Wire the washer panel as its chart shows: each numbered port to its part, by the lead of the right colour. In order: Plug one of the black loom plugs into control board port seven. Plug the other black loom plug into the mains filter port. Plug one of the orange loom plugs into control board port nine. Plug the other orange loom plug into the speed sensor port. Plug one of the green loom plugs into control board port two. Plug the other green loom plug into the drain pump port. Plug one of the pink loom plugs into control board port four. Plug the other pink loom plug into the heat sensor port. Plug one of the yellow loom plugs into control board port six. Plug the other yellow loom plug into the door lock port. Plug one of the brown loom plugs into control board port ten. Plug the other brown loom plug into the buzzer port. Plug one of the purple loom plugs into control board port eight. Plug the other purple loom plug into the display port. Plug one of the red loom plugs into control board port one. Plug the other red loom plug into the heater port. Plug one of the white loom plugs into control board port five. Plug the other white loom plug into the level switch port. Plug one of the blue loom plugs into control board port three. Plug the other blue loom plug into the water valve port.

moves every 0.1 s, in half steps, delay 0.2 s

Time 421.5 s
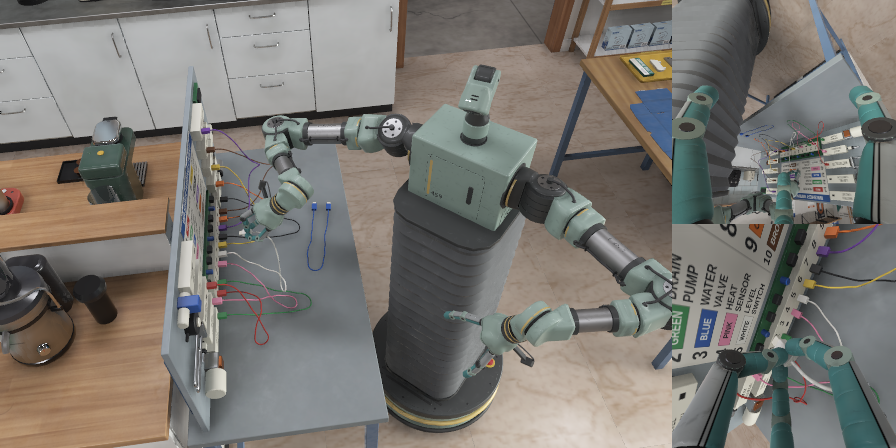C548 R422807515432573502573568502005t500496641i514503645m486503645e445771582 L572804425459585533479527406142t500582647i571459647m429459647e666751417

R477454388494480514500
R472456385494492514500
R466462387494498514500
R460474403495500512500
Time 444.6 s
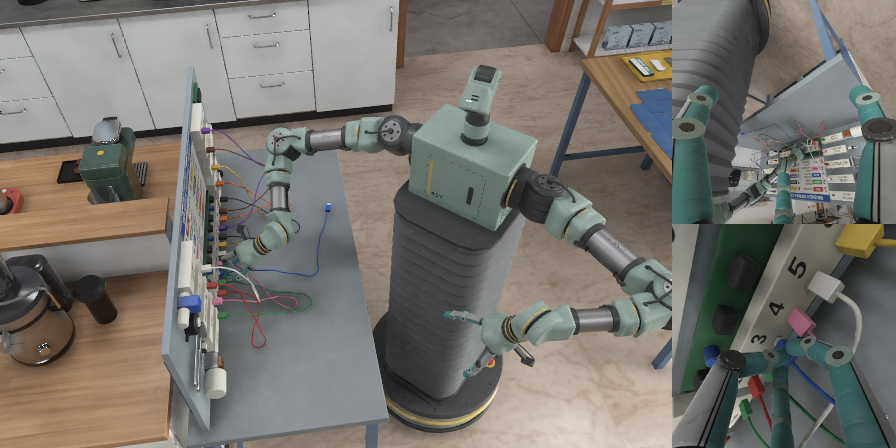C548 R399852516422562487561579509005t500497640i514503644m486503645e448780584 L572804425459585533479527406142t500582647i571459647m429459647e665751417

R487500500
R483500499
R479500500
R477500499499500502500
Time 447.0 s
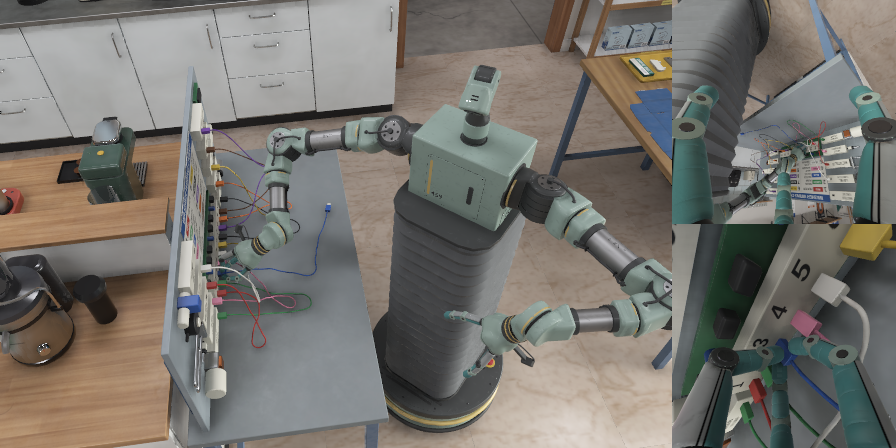C548 R397852515422561487561579509011t500492640i515503645m484502646e448781584 L572804425459585533479527406142t500582647i571459647m429459647e666751417

Ri499502498m502506498
R501496502i503508499m497512499
R511496503i504510499m498514499
R525494505502500499500i504510498m497512498
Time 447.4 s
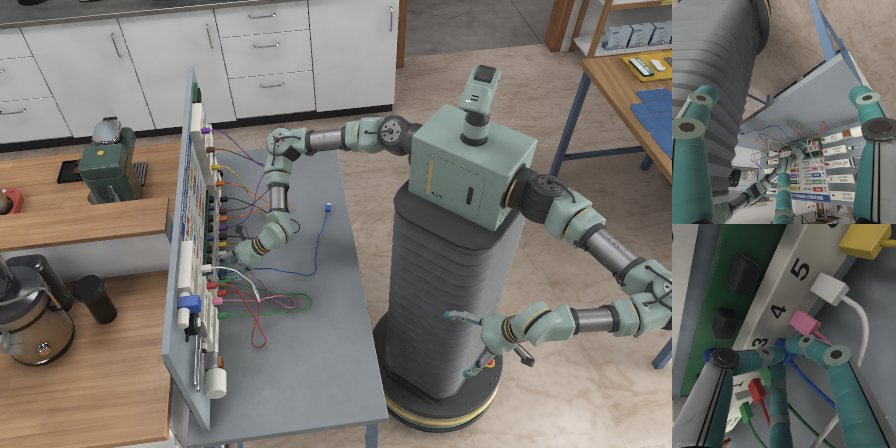C548 R397852515422561487560579509010t500492640i515503645m484503645e448781584 L572804425459585533479527406142t500582647i571459647m429459647e666751417

R532478503507498496500i502504499m498503499
R533458498514498492500t500497502i500498501m500496501
R527450498517498488500t500494504i498496502m502494502
Rt500493505i497497502m503495502
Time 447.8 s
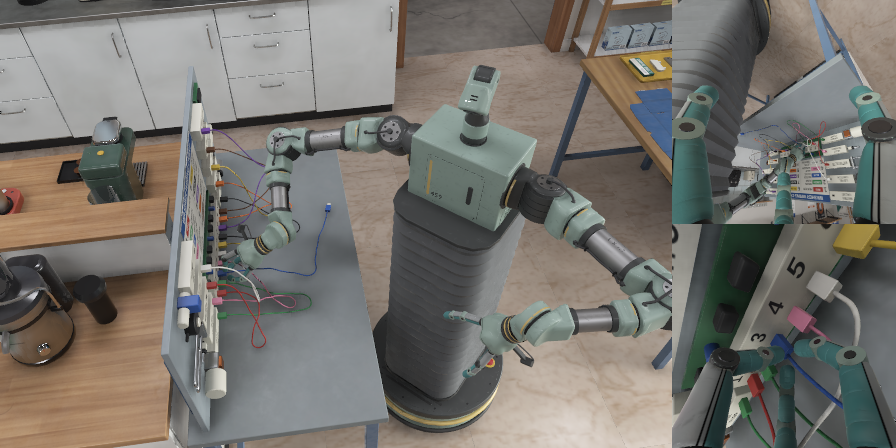C548 R401850516423562488561578511019t500492640i518512643m482514644e448779585 L571804425459585533479527406142t500582647i571459647m429459647e666751417

R506486500t500494504i497499502
Rm502499501
hold
hold
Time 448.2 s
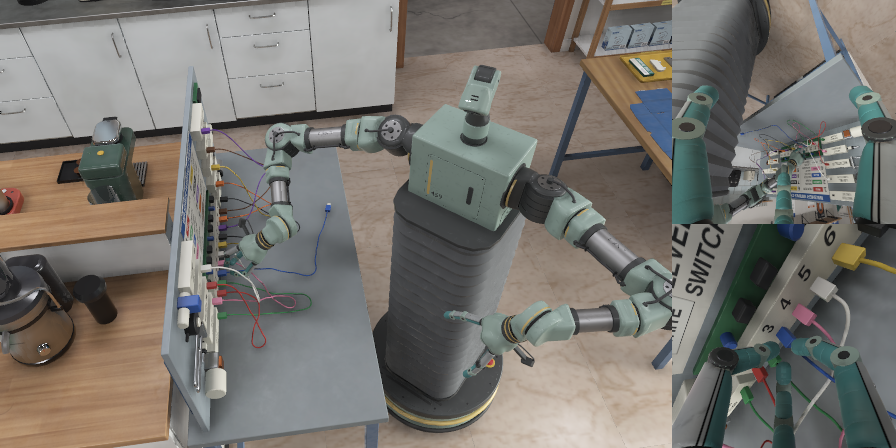C548 R404845516426567492565574516019t500484646i516508646m484509646e447777585 L572804425459585533479527406142t500582647i571459647m429459647e666751417

R511480503509500495500
R523462506518502490500
R531450507524512484500
R539452511525522480500
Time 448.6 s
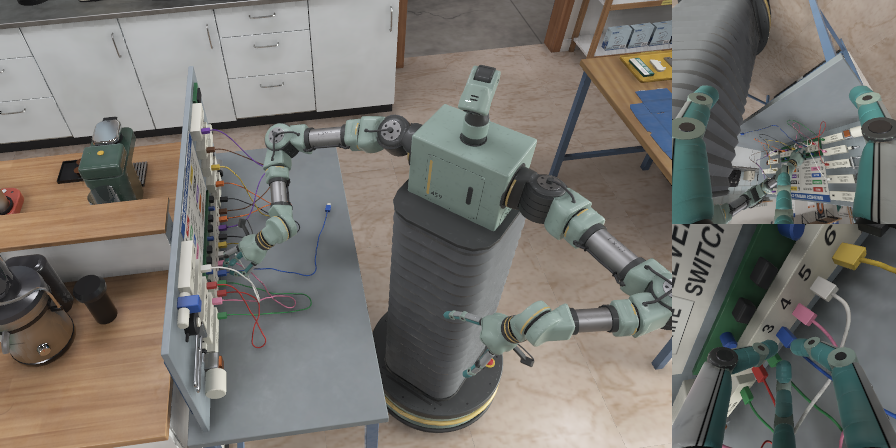C548 R404844516427568494566573518018t500484646i515508647m485509647e447776584 L572804425459585533479527406142t500582647i571459647m429459647e666751417

R541456511521532479500
R542460514518536482500
R543466518516540483500
R547468523514542483500
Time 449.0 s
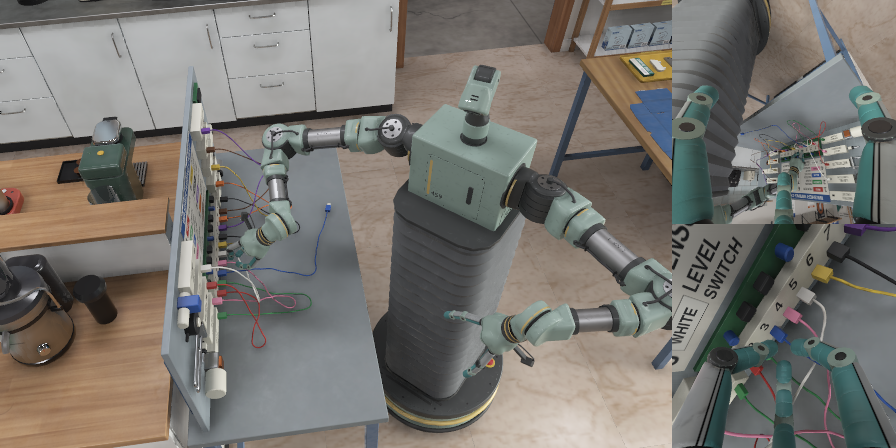C548 R411836518436575513576562518018t500484646i515508647m485509647e445775578 L572804425459585533479527406142t500582647i571459647m429459647e666751417

R550468527509542483500
R552470532506544486500
R553474536504544486500
R556478540503546489500
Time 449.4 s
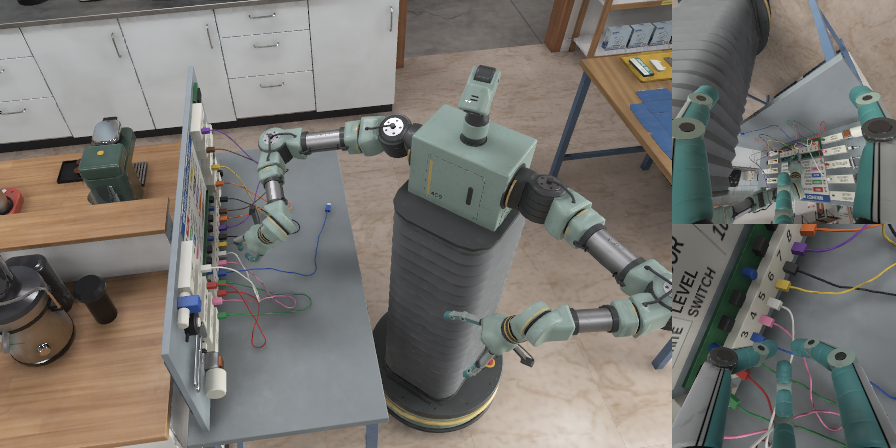C548 R420831522450580533585553502018t500484646i515508647m485509647e443771572 L572804425459585533479527406142t500582647i571459647m429459647e666751417

R557484543502546491500
R556486548500548494500
R555492552499548498500
R556494554498546501500
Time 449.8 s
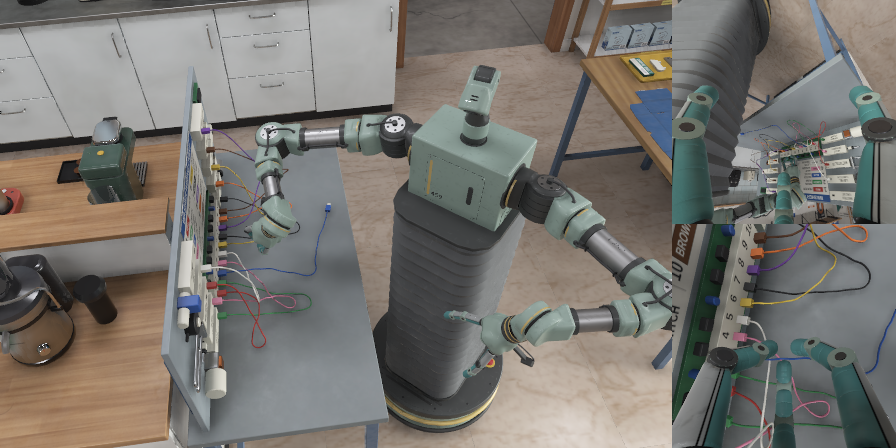C548 R430828530466582546586547479018t500484646i515508647m485509647e442764572 L572804425459585533479527406142t500582647i571459647m429459647e666751417

R555500557499546502500
R553502557499546502500
R551508558499546504500
R549510558500544506500
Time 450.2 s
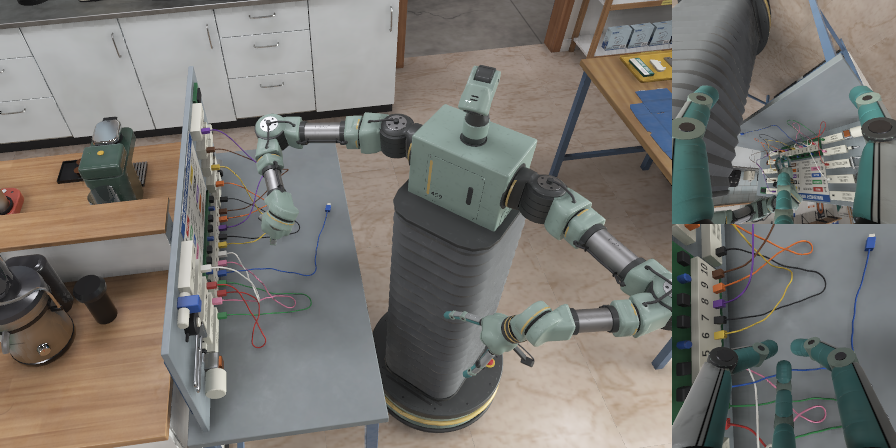C548 R440827539479583553576547455018t500484646i515508647m485509647e443760577 L572804425459585533479527406142t500582647i571459647m429459647e666751417

R547514559500544508500
R545516560501544510500
R544520562502544512500
R544522562503544511500
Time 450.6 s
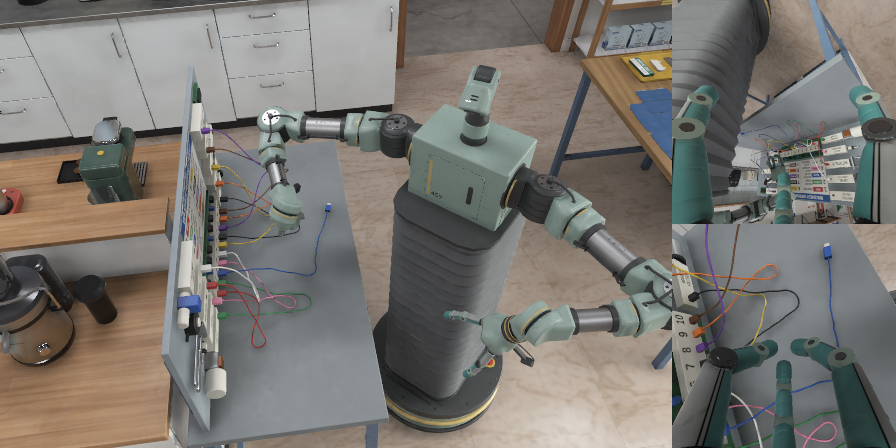C548 R449829550491582556558550436018t500484646i515508647m485509647e444760584 L572804425459585533479527406142t500582647i571459647m429459647e666751417

R542526563503544511500
R539528561505544511500
R537530562505542511500
R537532562505542511500
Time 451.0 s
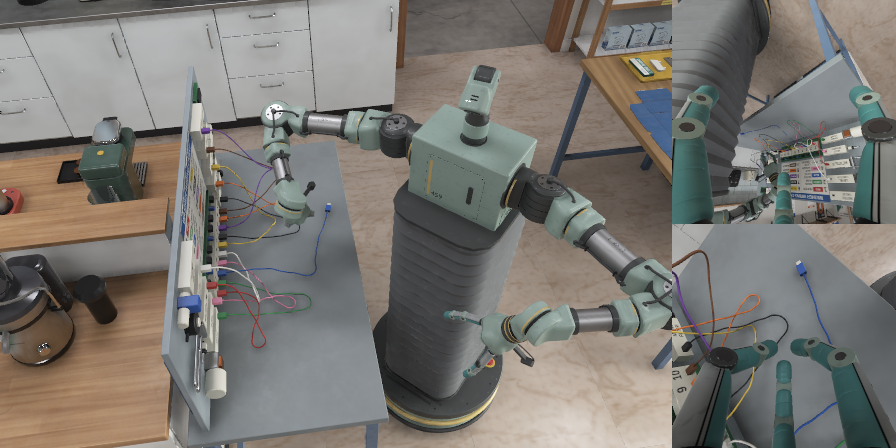C548 R457834561501581559535555424018t500484646i515508647m485509647e447761592 L572804425459585533479527406142t500582647i571459647m429459647e665751417

R539538566508542512500
R540544571510540514500
R545554580513532515500
R548564590515520514500
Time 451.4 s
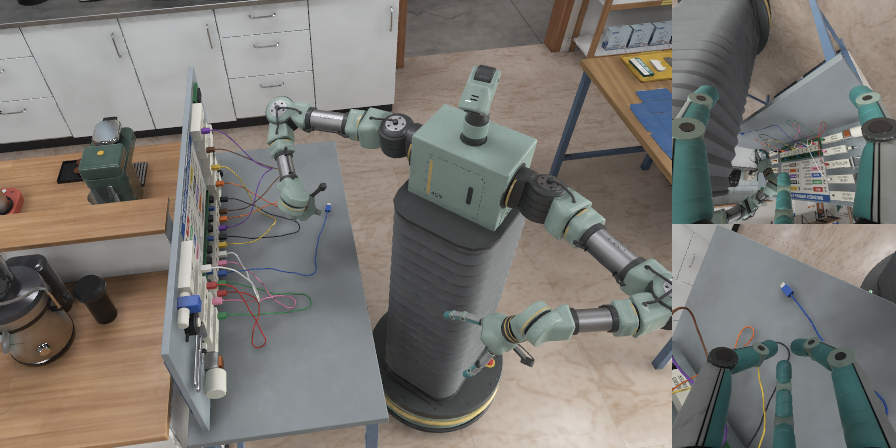C548 R464841572511578561510560421018t500484646i515508647m485509647e450762599 L572804425459585533479527406142t500582647i571459647m429459647e665751417

R549572592515510514500
R545576587514506512500
R538572570512504511500
R530562551
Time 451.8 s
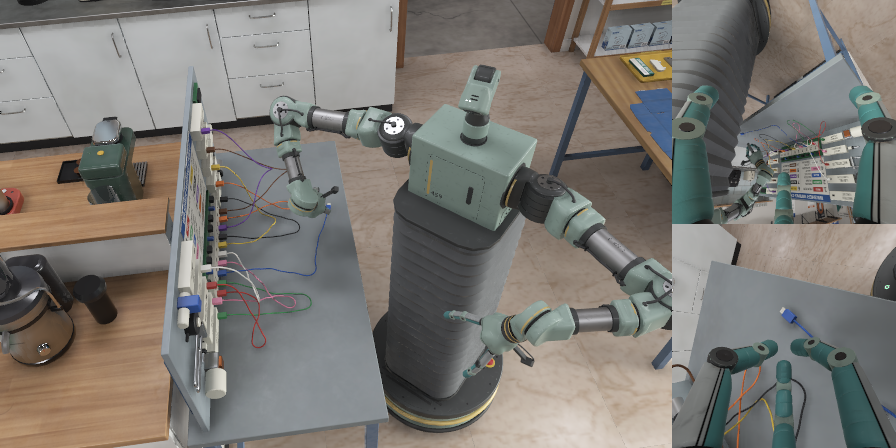C548 R472852588512573567494568427018t500484646i515508647m485509647e452765601 L572804425459585533479527406142t500582647i571459647m429459647e665751417

R517538530503500503500
R508516512501500502500
hold
hold
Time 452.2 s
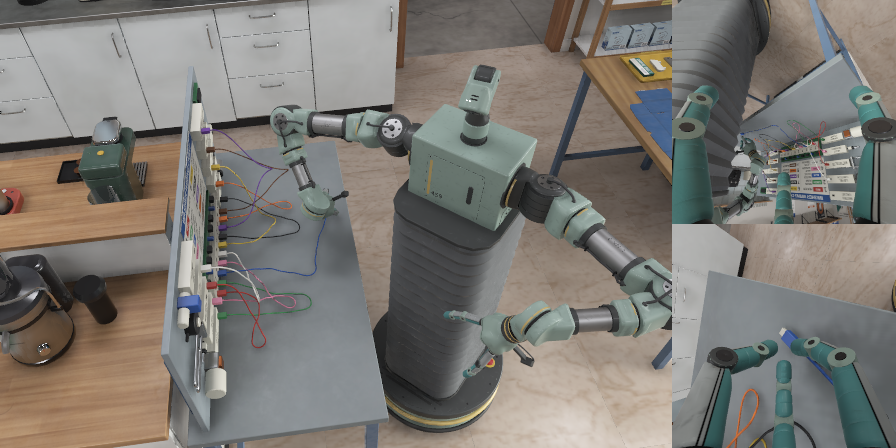C548 R476863597510571570491571430018t500484646i515508647m485509647e451770599 L572804425459585533479527406142t500582647i571459647m429459647e665751416

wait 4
R502498499
hold
hold
R502504514t500492501i506504500m494504500
R502510527
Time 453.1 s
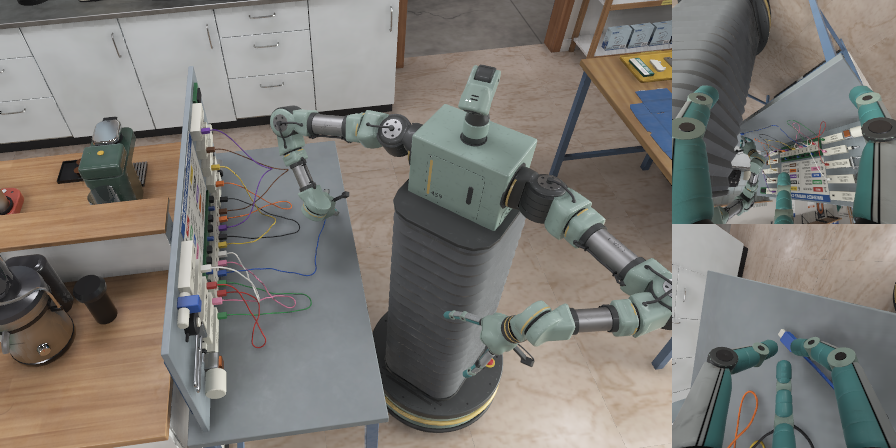C548 R476863597510571570490571430018t500484646i515508647m485509647e451770599 L572804425459585533479527406142t500582647i571459647m429459647e665751416

R502520533m495503500
R502526529t500498500
R501530518
R501528510
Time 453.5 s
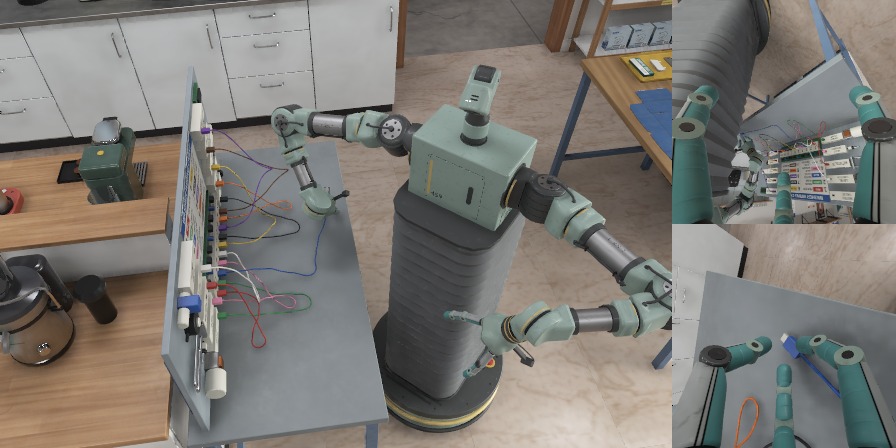C548 R477866601510571570490571430032t500476647i521512647m480512647e452770600 L572804425459585533479527406142t500582647i571459647m429459647e665751416

R501524502
R502516499
R502508499
hold
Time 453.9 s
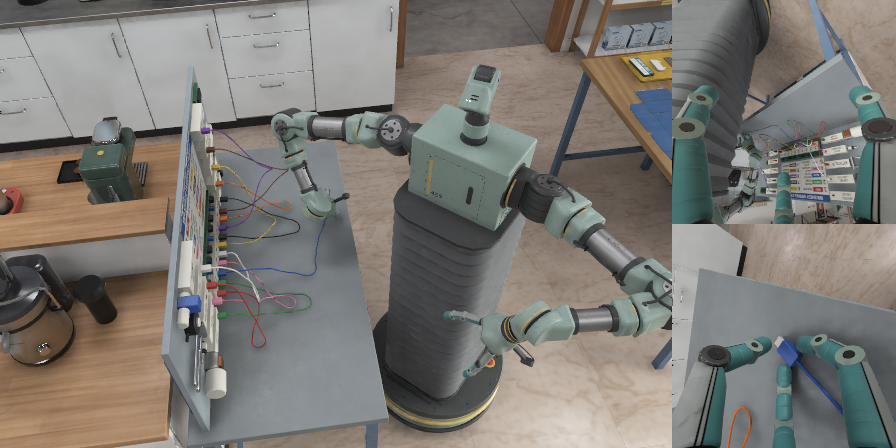C548 R476871602510570570490571430031t500476647i521511646m479511646e451773598 L572804425459585533479527406142t500582647i571459647m429459647e665751416

hold
Ri501503501m500504501
Ri501504501
R501502504t500505500i497501501m504501501
Rt500513500i490497501m510497501
R500504506i490496501m511496501
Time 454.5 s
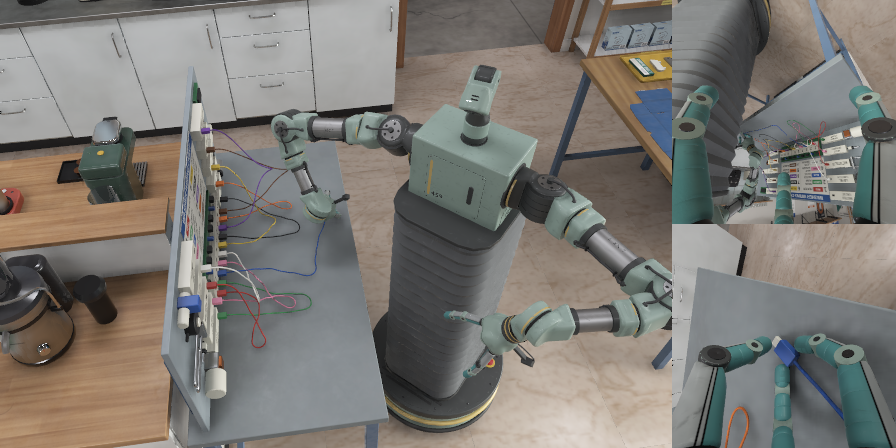C548 R477871602510571570490571430031t500476647i521510646m479510646e451773598 L572804425459585533479527406142t500582647i571459647m429459647e665751416

R500504506t500504499i496500499m504500499
R501504504t500508494i487495492m513495492
R501504504t500514490i477490484m523490484
Rt500518488i473488481m527488480
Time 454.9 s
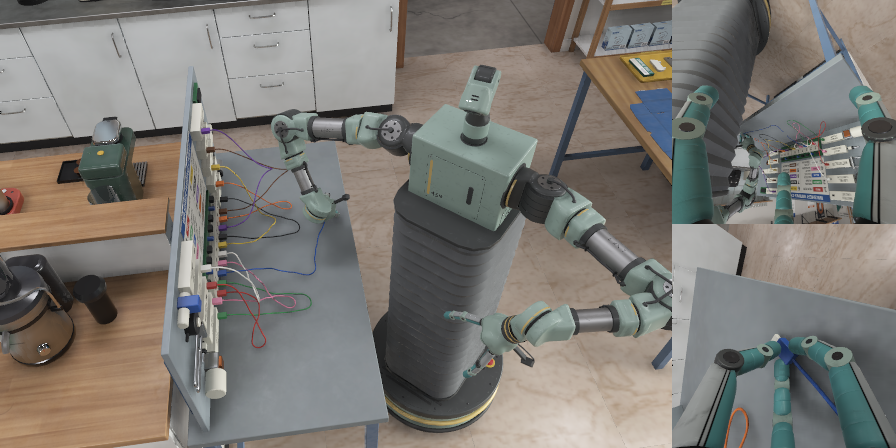C548 R477872602510571570490571430014t500487646i516506647m485505647e452774598 L572804425459585533479527406142t500582647i571459647m429459647e665751416

Rt500517489i468486476m532486475
Rt500515490
Rt500514491i468488476m532487476
Rm532488476
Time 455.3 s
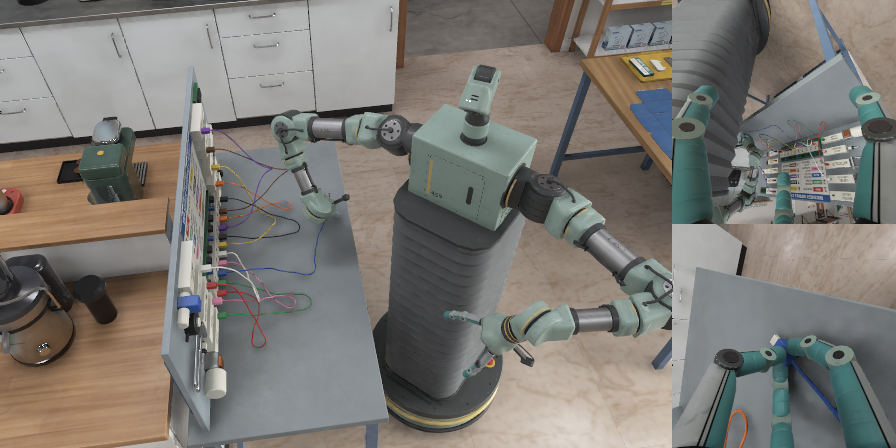C548 R477872603510570570490571430006t500495641i514503644m486503644e451774598 L572804425459585533479527406142t500582647i571459647m429459647e665751416

hold
hold
hold
R488474493
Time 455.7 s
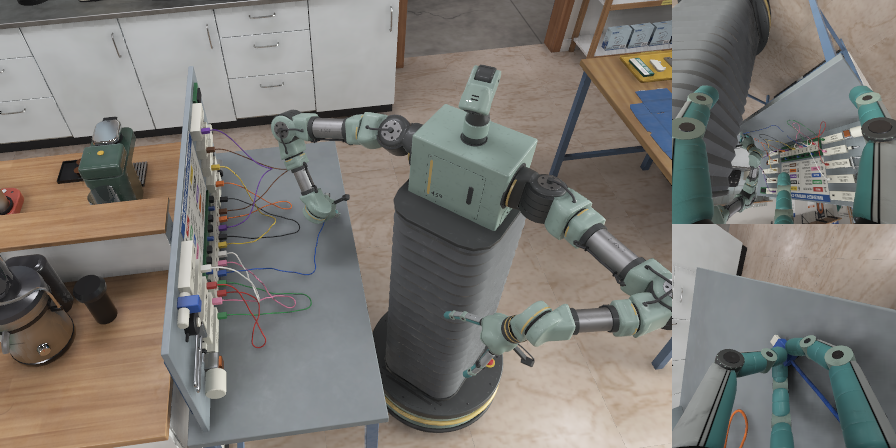C548 R477872603510570570490571430006t500495641i514503644m487502644e451774598 L572804425459585533479527406142t500582647i571459647m429459647e665751416

R473448481498500501500
R454424464496498501500t500512492m532489475
R445416450496492499500
R440420441496480501500i467489475m533489475
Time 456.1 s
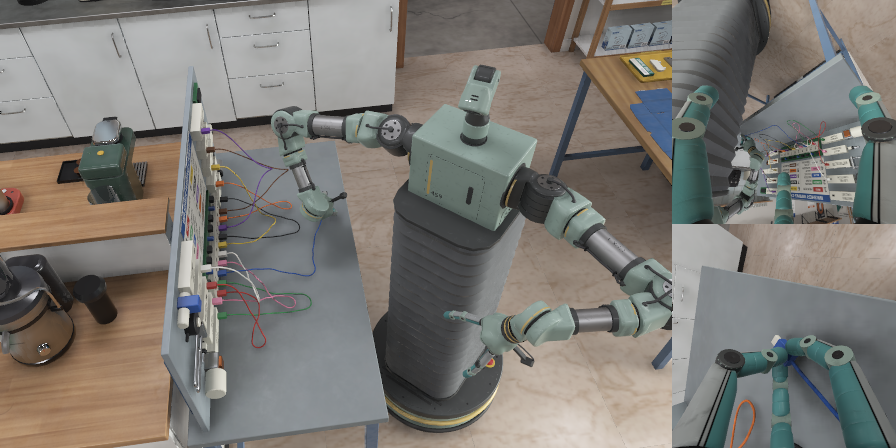C548 R472865599510571570490570429006t500496641i514503644m487502644e452769601 L572804425459585533479527406142t500582647i571459647m429459647e665751416

R442426438496466501500
R444436438496458501500
R446440439496456501500
R448442438496456499500
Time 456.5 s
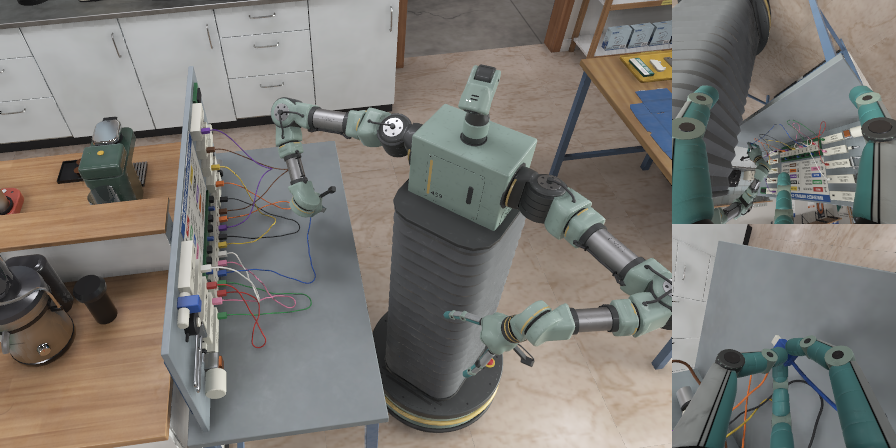C548 R461852588498573568502568427006t500496641i514503644m487503644e452764602 L572804425459585533479527406142t500582647i571459647m429459647e665751416

R449442436494456500500
R446440433493454498500t500511493i467490475m533490475
R448440430491456498500
R447438428491456498500
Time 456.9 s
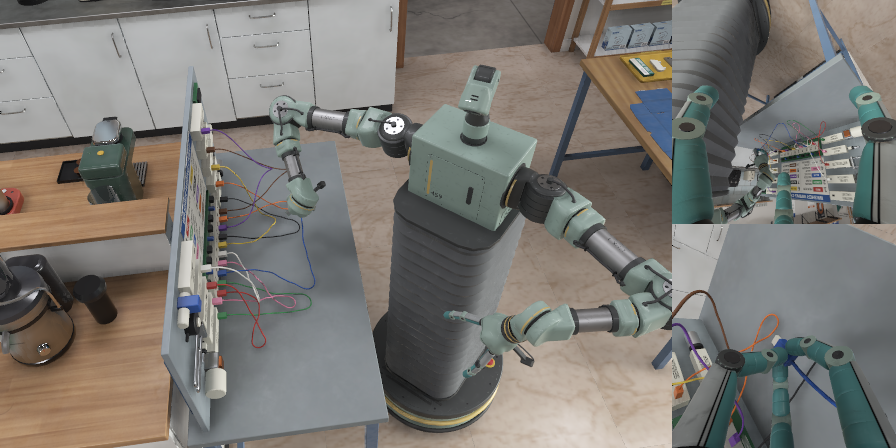C548 R451842576480576562523565427006t500496641i514503644m487503644e451763601 L572804425459585533479527406142t500582647i571459647m429459647e665751416

R448438426491456497500i466490474m534490474
R450438423490456495500
R452438423490456495500t500510494
R451436421490458495500
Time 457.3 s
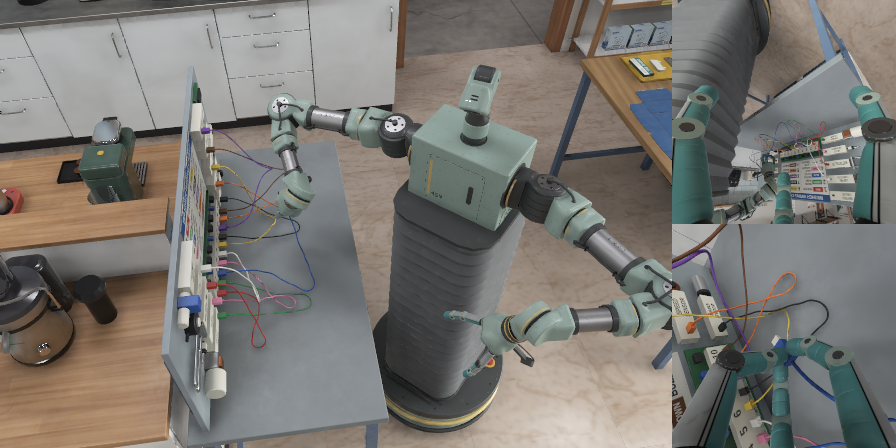C548 R441831563467580550544560433005t500496640i514503644m487503644e450760599 L572804425459585533479527406142t500582647i571459647m429459647e665751417

R453434420490458495500e488480481
R456434417491458492500
R458434417491456492500i465490473
R462434415494456493500t500509494
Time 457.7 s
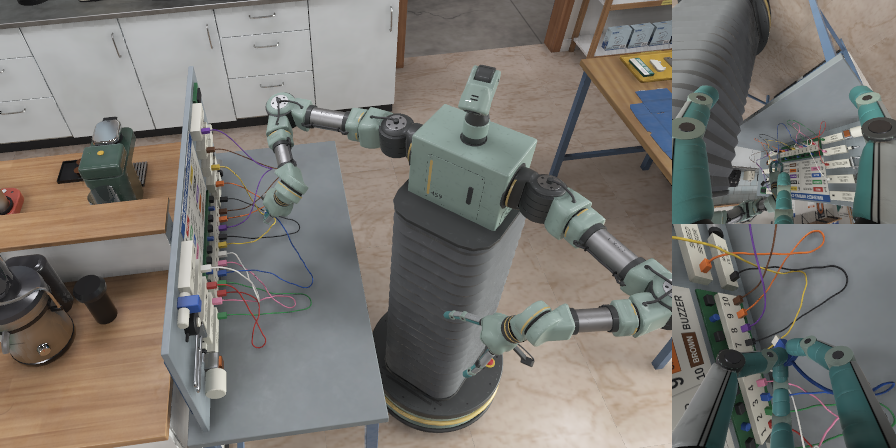C548 R432820547459584535563554444005t500496641i514503644m487503644e448757596 L572804425459585533479527406142t500582647i571459647m429459647e665751417

R464434415494456495500m535490473
R468434414497456497500t500509495
R472436414497454497500
R475436416498454501500
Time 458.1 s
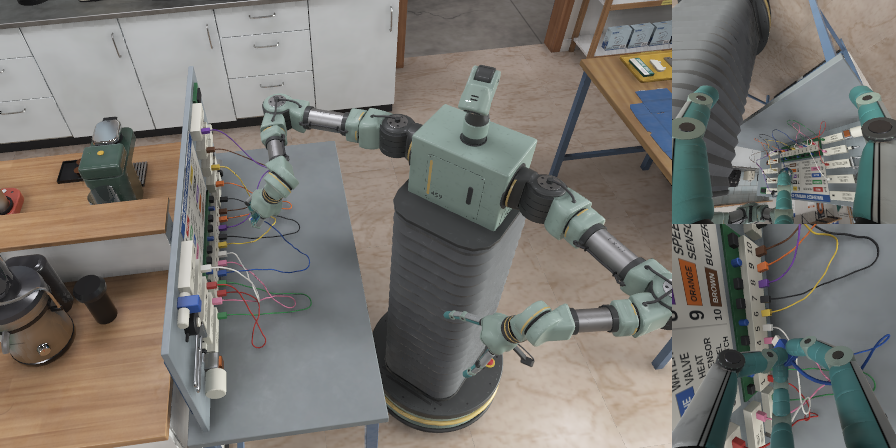C548 R425809531455587520578549462005t500496641i514503644m487503644e446755590 L572804425459585533479527406142t500582647i571459647m429459647e665751417

R477438417499456502500t500508495
R481438418500456506500
R484440419500456508500
R485442423502456512500
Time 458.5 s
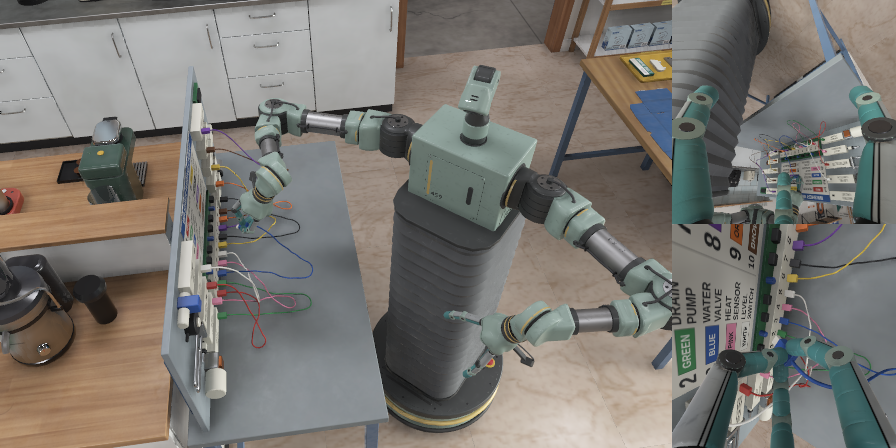C548 R420798515451587507585550485005t500496641i514503644m487503644e444753581 L572804425459585533479527406142t500582647i571459647m429459647e666751417

R486444425501460516500i464490472m535490472
R487442416498466521500
R485438408496474528500t500507496i465491473
R483438401496486535500m535490473
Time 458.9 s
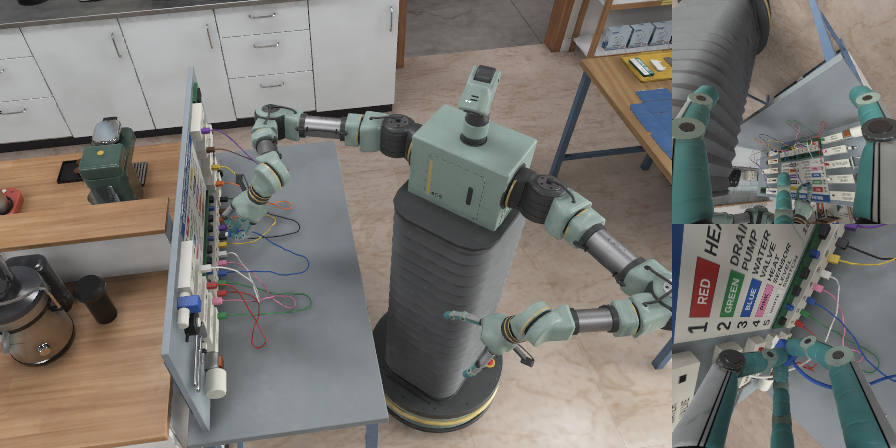C548 R417788500443582494582557506005t500496641i514503644m487503644e442752573 L572804425459585533479527406142t500582647i571459647m429459647e666751417

R477444404495494539500
R472464421496498537500
R467482445496500528500i464491472
R475496472497500518500t500506496
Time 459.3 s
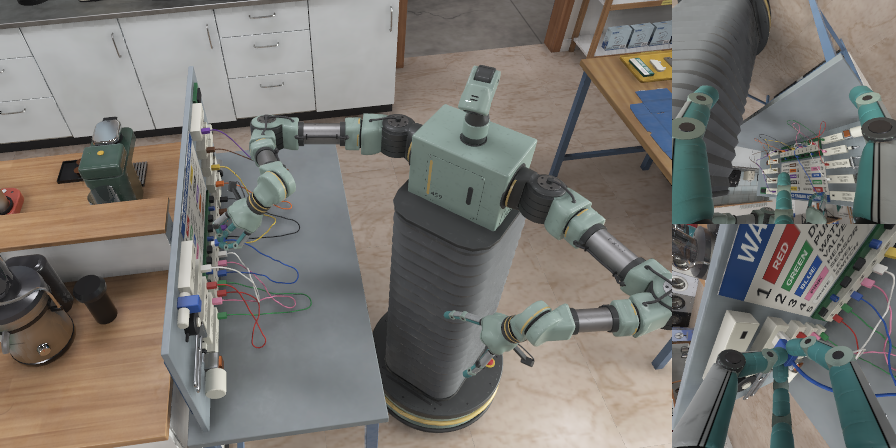C548 R412778483427568488567574510005t500496641i514503644m487503644e441751558 L572804425459585533479527406142t500582647i571459647m429459647e666751417

Rt500506497i465491473
Rm535491473
hold
Ri464491472
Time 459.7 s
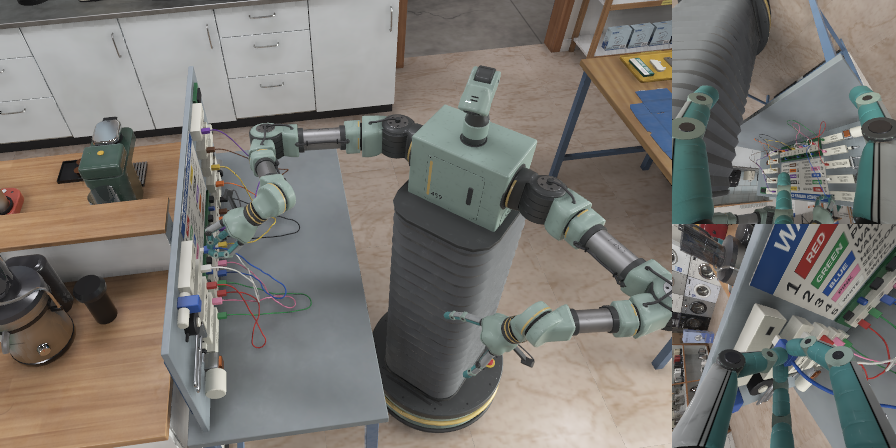C548 R409777479422562487561579509006t500496641i514503644m487503644e441753555 L572804425459585533479527406142t500582647i571459647m429459647e666751417

hold
Rt500506497i464491473
Ri465491473
Rm536491473
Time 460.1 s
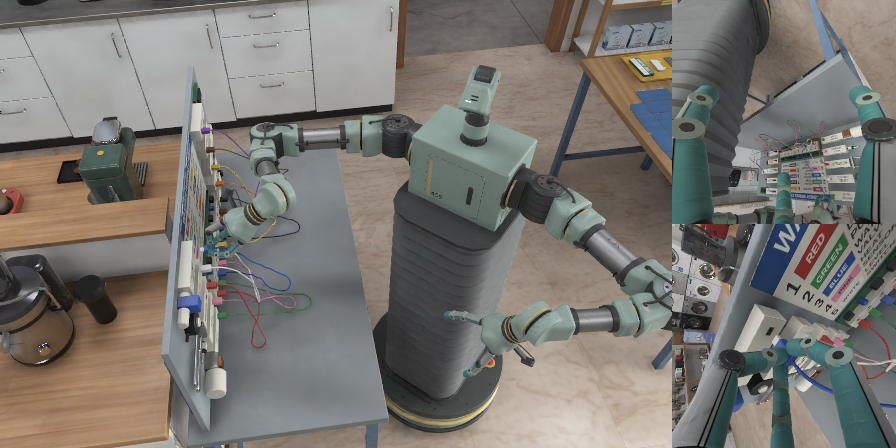C548 R409777479422562487561579509006t500496641i514503644m487503644e441753555 L572804425459585533479527406142t500582647i571459647m429459647e666751417

Rt500505497i464491472
R499496502
R490496501
R484498501501500498500i464492473m536492473
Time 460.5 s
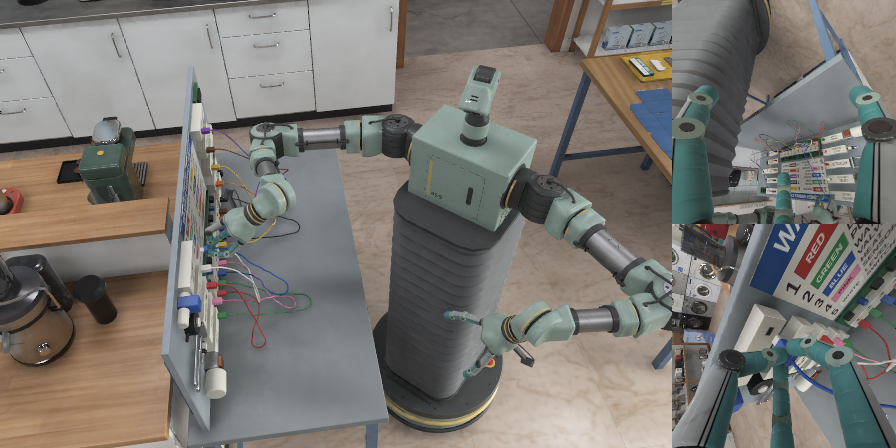C548 R409777479422562487561579509006t500496641i514503644m487503645e441753555 L572804425459585533479527406142t500582647i571459647m429459647e666751417

R483498499
R485498500
R485496500t500504498
R485496500
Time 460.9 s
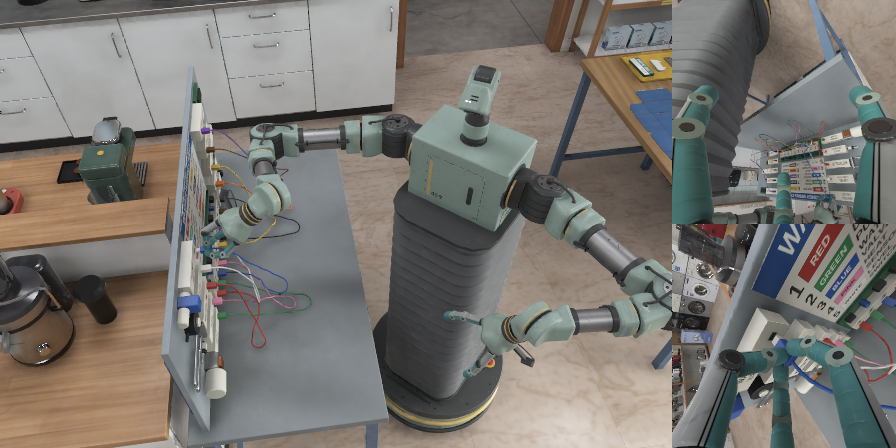C548 R405777478423563488562578510006t500496641i514504644m487503645e441753555 L572804425459585533479527406142t500582647i571459647m429459647e666751417

R485496500
R488498502
R490498503499500502500
Rt500503499
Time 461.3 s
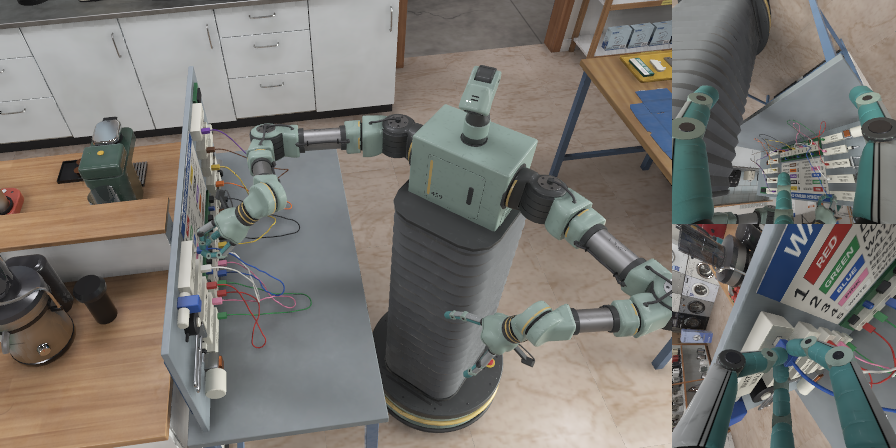C548 R404777478423563487562578510006t500496641i514504644m487503645e441754554 L572804425459585533479527406142t500582647i571459647m429459647e666751417

hold
hold
Ri464491472
hold
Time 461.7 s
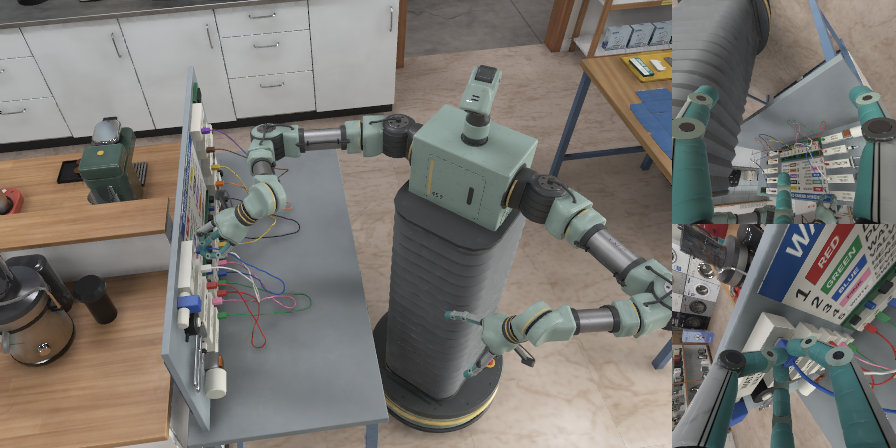C548 R403777478423562487562578510006t500496641i514504645m487504645e441754555 L572804425459585533479527406142t500582647i571459647m429459647e666751417

R489500503
R484500501t500502499
R480500502
R477500501i464491472m536492472
R477500501t500501500
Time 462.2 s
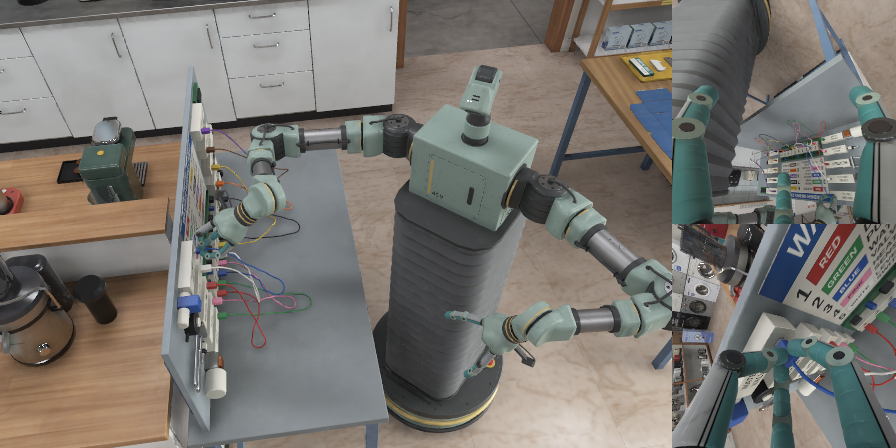C548 R403777478423562487562578510006t500496641i514505644m487504645e441754554 L572804425459585533479527406142t500582647i571459647m429459647e665751417

hold
R493500504
R504500507t500512491i469485477m530485477
R506500507
